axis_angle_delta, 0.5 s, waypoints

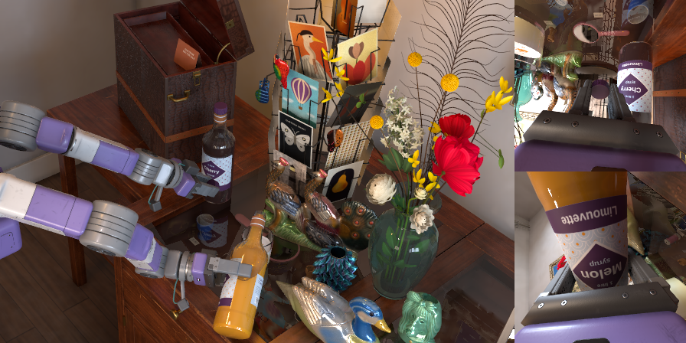R 516 -530 114, 63 -78 0, 33 26 -91, 86. L 631 -248 134, 80 -14 -59, 21 98 5, 32. Camera -351 -1406 1450, 54 55 -64, 75 -66 7

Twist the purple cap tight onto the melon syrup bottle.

right position: 0.1 0.2 0.9; rotation: 0.11 -0.99 0.00 1.6; gripper: 7.9
left position: -0.1 0.1 0.1; rotation: -0.70 -0.70 0.15 0.1; gripper: 2.4
